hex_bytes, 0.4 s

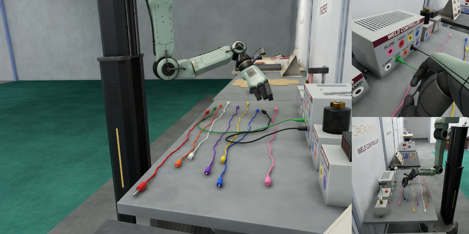R 394 265 1239, 46 89 7, -4 11 -99, 11, tips 22 35 129, 23 78 130, 8 53 90, -14 48 80. Base. Camera 364, -1 25 97, 100 5 0

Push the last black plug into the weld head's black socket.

7DB7B086893B7A75E7E60800800800800800800800800800800800800804800800
